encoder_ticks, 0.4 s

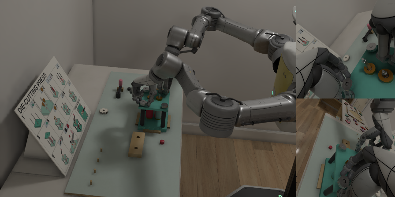R joints 82 58 -68 121 87 -55 15, 581 -46 138, 0 -1 -100, 38 93 -1, 29, tips 15 29 134, 26 74 135, 6 74 135, -11 44 68. L joints 86 55 -76 114 66 -62 57, 665 75 140, -2 0 -100, -88 47 1, 29, tips 15 -29 134, 25 -73 135, 7 -74 135, -11 -44 69. Torso joints 586. Base. Camera 562 1414 958, 6 -86 -51, -99 -10 5
2976,2703,1280,3424,3036,1418,2220,29,15,29,134,26,74,135,6,74,135,-11,44,68,3023,2679,1187,3351,2801,1339,2696,29,15,-29,134,25,-73,135,7,-74,135,-11,-44,69,586,0,0,2048

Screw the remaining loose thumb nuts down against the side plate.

2971,2648,1348,3280,3320,1316,1739,22,16,34,134,26,73,136,7,71,135,-11,44,71,3043,2617,1171,3368,2709,1113,3063,19,16,-34,135,26,-67,136,7,-71,136,-11,-44,71,586,0,0,2048
